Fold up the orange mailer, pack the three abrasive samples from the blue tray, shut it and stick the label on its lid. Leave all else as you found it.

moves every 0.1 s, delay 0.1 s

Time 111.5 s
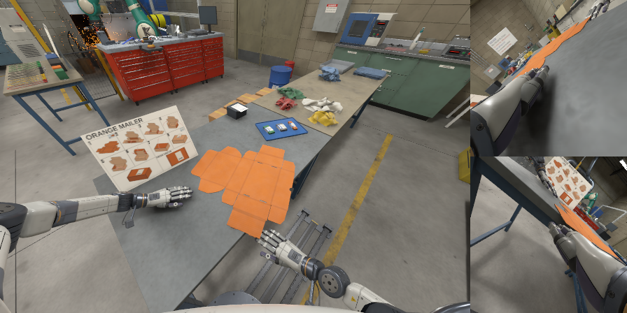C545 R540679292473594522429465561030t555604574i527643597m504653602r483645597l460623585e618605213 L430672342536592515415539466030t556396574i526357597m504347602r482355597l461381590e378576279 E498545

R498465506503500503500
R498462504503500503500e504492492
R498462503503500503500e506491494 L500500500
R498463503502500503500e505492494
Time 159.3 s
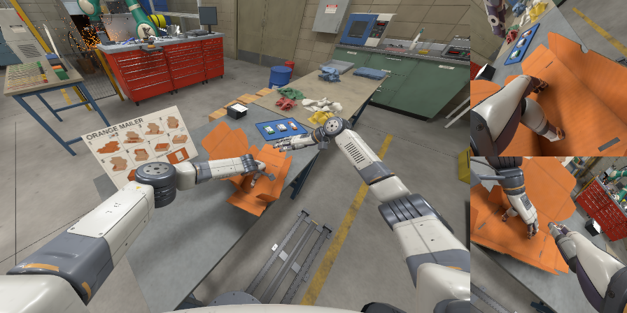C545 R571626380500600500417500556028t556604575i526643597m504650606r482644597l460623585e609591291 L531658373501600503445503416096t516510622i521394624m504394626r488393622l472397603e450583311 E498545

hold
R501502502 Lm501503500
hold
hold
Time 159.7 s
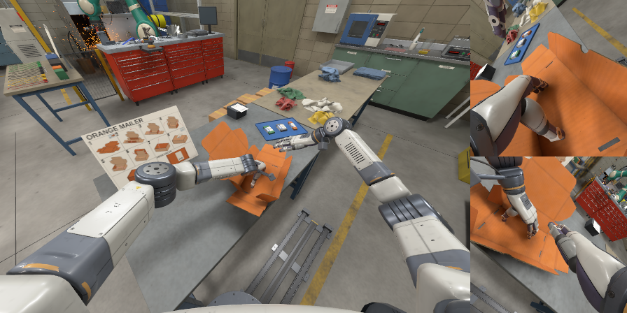C545 R571626380500600500417500556028t556604575i526643597m504650606r482644597l460623585e610591291 L531658373501600503445503416096t516510622i521394624m504394626r488393622l472397603e450583311 E498545

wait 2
Rt501500500i500499501
Rt514488506i499494507m500500499r500500501
Rt523462524i497482518m500491507r501493508l501499502
Rt509432541i496472522m500471516r503485514l504493508
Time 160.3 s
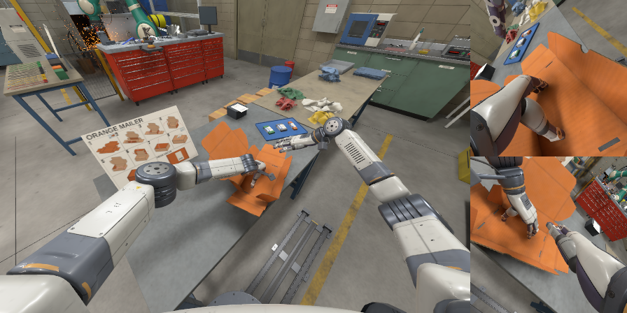C545 R571626380500600500417500556031t563598578i526640601m504649608r482645597l460623585e609591291 L531658373501600503445503416096t516511622i521394624m504394625r488393622l472397603e450582311 E498545

Rt471411544i496472519m500465515r504471520l508487513
Rt441417528i497479511m500468508r504471517l510486513
Rt448448510i499491504r503479510l507491507
Rt470474498r501489504l504495504
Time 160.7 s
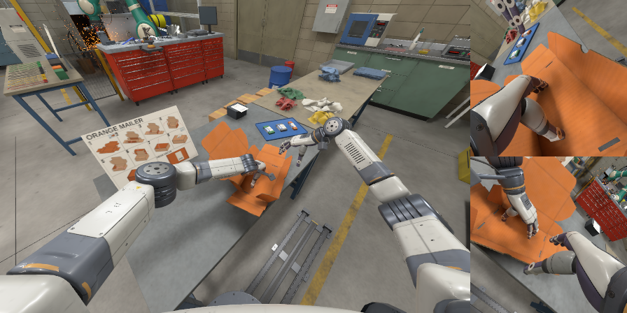C545 R571626380500600500417500556091t535504626i521608623m504610625r487614619l469610599e609591291 L531658373501600503445503416096t516511622i521394624m504394625r488393622l472397603e450582311 E498545

Rl501497502
Rt496496498l501499501 Lm500504502
hold
Rt498499500m500499501
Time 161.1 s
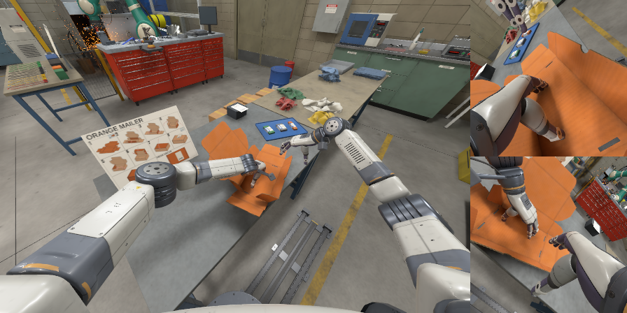C545 R571626380500600500417500556096t516488623i521606624m504607625r487607621l471605602e609591291 L531658373501600503445503416096t516510622i521394624m504394625r488393622l472397603e450582311 E498545

hold
hold
hold
Lm501503501
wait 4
Lm501503500
hold
hold
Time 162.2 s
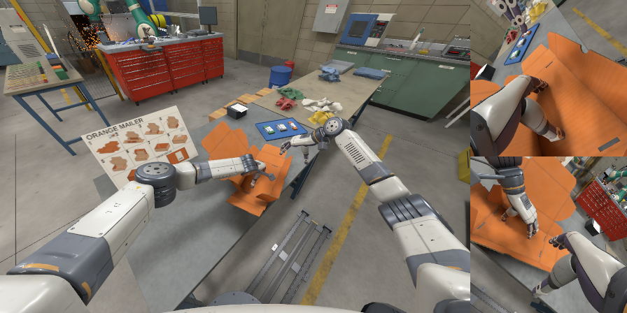C545 R571626380500600500417500556096t515487623i521606624m504606626r487607621l472605602e609591291 L531658373501600503445503416096t516510622i521394624m504394625r488393622l472397603e450583311 E498545

hold
hold
R499521503499501502500
R497541504497501503500
R494552505496501502500
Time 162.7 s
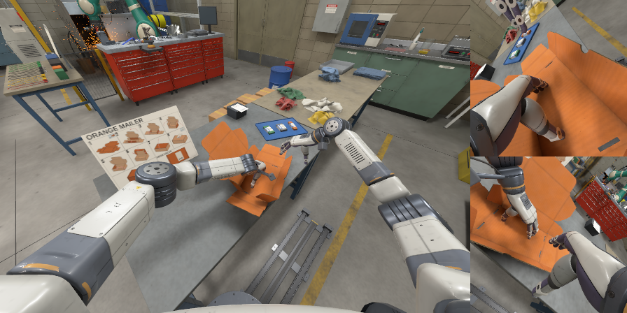C545 R571628380499600500417500557096t515487623i521606624m504606626r487607621l472605602e609592291 L531658373501600502445503416096t516510622i521394624m504393625r488393622l472397603e450582311 E498545

R493546506
R491542506499500500500
R491536506
R489528506 Lm501504502
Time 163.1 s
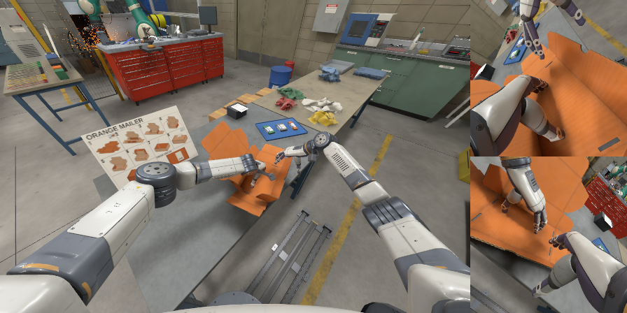C545 R568647382497600496418500557096t515487623i521606624m504606626r487607622l472605602e602597293 L531658373501600502445503416096t516510622i521394624m504393625r488393622l472397603e450582311 E498545

R488519507
R487510508500500499500
R487504508499500498500
R486502508498500497500
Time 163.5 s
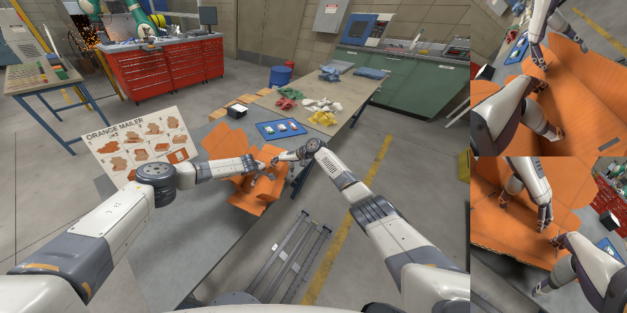C545 R563655384498600496418501557096t515487623i521606624m504606626r487607622l472605602e596599295 L531658373501600503445503416096t516510622i521394624m504394625r488393622l472397603e450583311 E498545

R486503508496500495500
R488506507494500492500
R491509505493500491500t501503501
R495510503495500494500 Lm501504501
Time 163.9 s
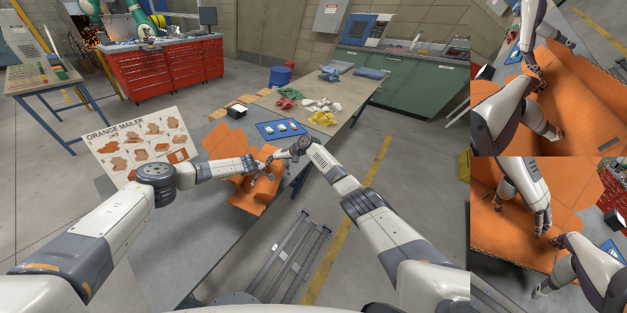C544 R558655387504600491418509557096t515485622i521606624m504606626r487607622l472605602e590596301 L531658374501600503445503416096t515510622i521394624m504393626r488393622l472397603e450583312 E498545

Rt500505502 L501507499
Rt500505502 L501499499e497504499
Rt500506502 L501492499e494504499
Rt500507502m499501499 L500491501t501500500e494503499
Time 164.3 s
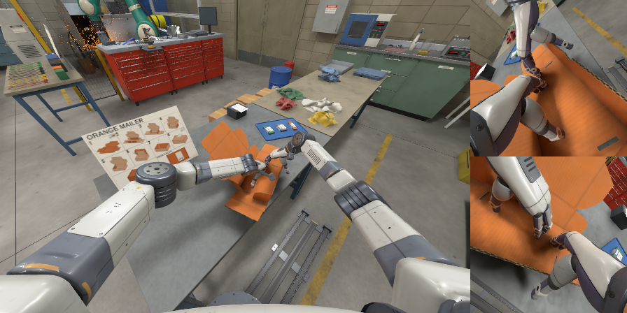C544 R557655388509599487419515556096t515484622i521606624m504606626r487607622l472605602e587595304 L531658373501600502445503416096t517509623i521394624m504394626r488393622l472397603e450583312 E498545

Rt499507502 Lt498503500m500498499
Lt497503500m499497499
Rt499505501
Rm500501500
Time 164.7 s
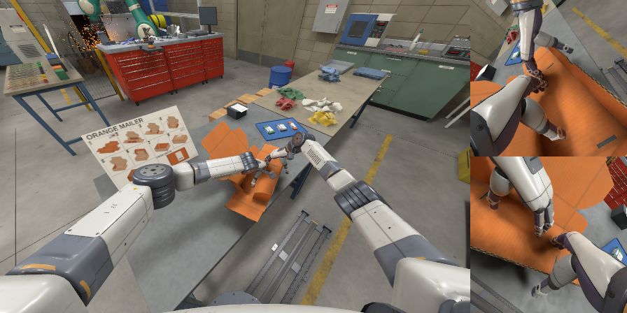C545 R557655387510599487419515556096t516488623i521606624m504606625r487607622l472605602e587595304 L531655373501600502445502416096t517512623i521394624m505395626r488393622l472397603e449584311 E498545

hold
hold
L501501502
Rm500502501
Rt499502500
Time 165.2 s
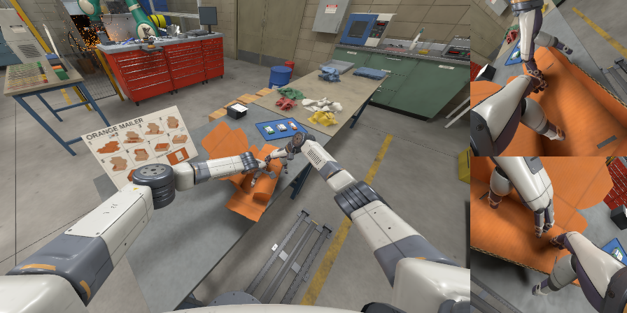C545 R557655388509599488419515556096t515490623i521606624m504606625r487607622l472605602e587595304 L531655373501600502445502416096t515512623i521394624m504394626r488393622l472397603e449584311 E498545

hold
R501508499499500499500
hold
Rm500503500
hold
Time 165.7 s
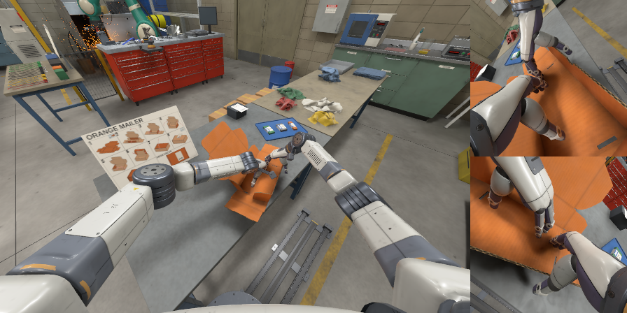C545 R557655388509599488419514557096t515492623i521606624m504605625r487607622l472605602e588595303 L531655373501600502445502416096t515512623i521394624m504394626r488393622l472397603e449584311 E498545

Rm499503500 L500490502t500482502i500516502m500511500r500512500l500510505
Rt500501500 L500468502500501500500
Rm499504500 L499448503500502500500i500514501m500511500r500511500l500510505
L499441503t500489500i500509500m500511500r500511500l500511502e486468511
L498445499499503500500t500489500i500509500m500511500r500511500l500511501e485469509
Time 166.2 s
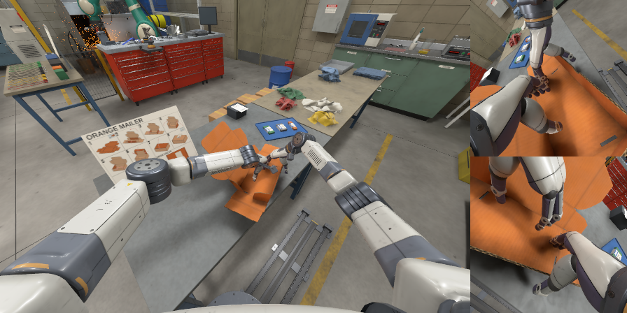C545 R557655388509599488419514557096t515492623i521606624m504606625r487607622l472605602e588595303 L531647373501600502445503417076t515497625i521408626m504404626r488404622l472406607e445579313 E498545

L495453492499504500500t500495500i500509500m500512500r500511500l500506500e481474506
L488467479500506500500t500497500i500507500m500510500r500509500l500505500e471483502
L480482465500509499500t500498500m500505500r500505500e459492497
Rt500501500 L474494455500511499500i500502499m500504499r500504500e451498492
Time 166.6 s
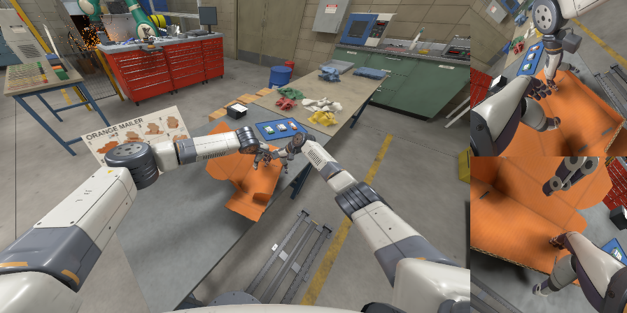C545 R557655388509599488419514557096t515492623i521606624m504606626r487607622l472605602e588595303 L529624369501600503440503420053t515487625i521420626m504419626r488418622l472417609e437568316 E498545

L472499450500512499500t500502499i500501499m500501499e451500489
L472500448500512499500t500495499i500504499m500503499e453502486
Rm499504499 L472501448500512499500t499500500i500501500m500499500e456501484
L472502449500511499500t500492499i500503500m500501500e458501482
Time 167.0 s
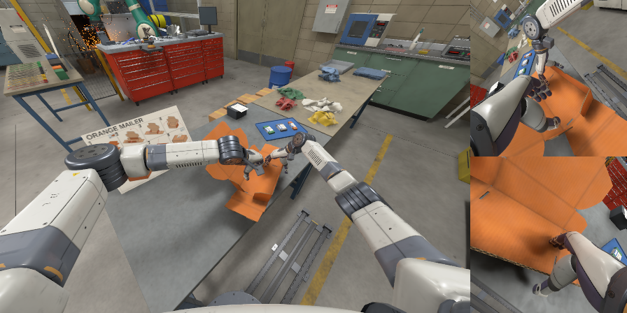C545 R557655388509599488419514557096t515492623i521606624m504606626r487607622l472605602e588595303 L520622353503600504430505429049t515487624i521422625m504422625r488422622l472420609e419568312 E498545

L472502449501511498500t500500501i500498500m500499500e459500480
Rt500500501 L472505448502509497500
L473509448503506495500t500503500
L473515448504503493500
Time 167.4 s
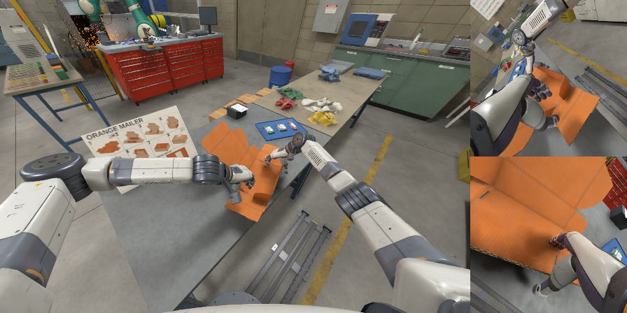C545 R557655387509599488419514557096t515491622i521606624m504606625r487607622l472605602e588595303 L508622329507600506420509441045t515483625i521423625m504422625r488422622l472420609e402569304 E498545

L474517451505501492500
Rt501503501 L477522459505500491500
Rm499503500 L484527471505500491500
Rt500502500 L490535484505500492500
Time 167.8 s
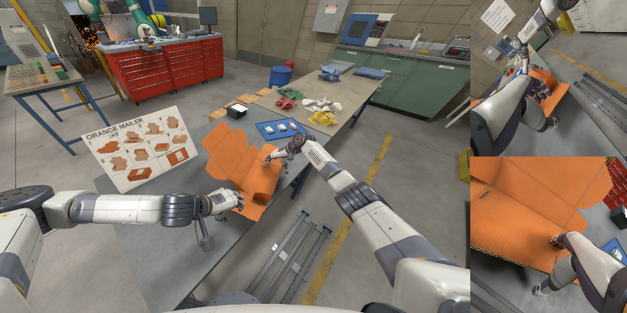C545 R557655387509599488419514557096t515490623i521606624m504607625r487607622l472605602e588595303 L499627311516598512420520444047t515484624i521422625m504422625r488422622l472420609e386579287 E498545

Rm499503501 L495540492505500493500
L497544498505500493500e496528468
Rt500501500 L498544499505500492500e499528468
L498536499504500494500e500523473
